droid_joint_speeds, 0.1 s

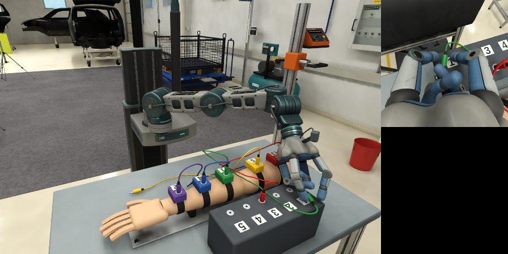R joints 13 -49 73 15 57 46 132, 844 163 127, 67 -22 -71, -70 -52 -50, 0, tips 0 -32 160, 31 0 158, 0 -16 129, 23 0 98. Torso joints 533. Base. Camera 1150 -339 552, -81 40 -42, 44 90 1

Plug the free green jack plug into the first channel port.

[0.17, -0.20, 0.11, 0.07, -0.12, -0.10, 0.21, 1.00, 0.000, 0.000, 0.000, 0.000, 0.000, 0.000, 0.000, 0.000, 0.000, 0.000, 0.000, 0.000, 0.069, 0.000, 0.000, 0.00]
